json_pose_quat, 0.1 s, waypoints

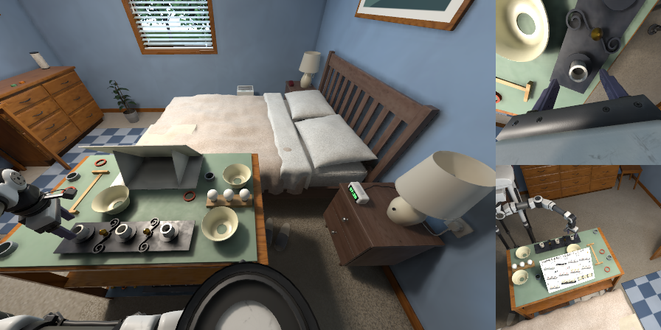R 500 598 121, 0 -1 -100, -76 -64 0, 76. Base. Head 0 45. Camera 251 0 658, 71 0 -71, 0 -100 0
{"arm": {"position": [0.500, 0.598, 0.121], "rotation": [0.002, 0.907, -0.422, 0.003], "gripper": 0.076}, "base": [0.000, 0.000, 0.000], "head": [-0.001, 0.784]}

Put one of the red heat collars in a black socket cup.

{"arm": {"position": [0.500, 0.598, 0.128], "rotation": [0.001, 0.907, -0.421, -0.001]}, "head": [-0.006, 0.782]}
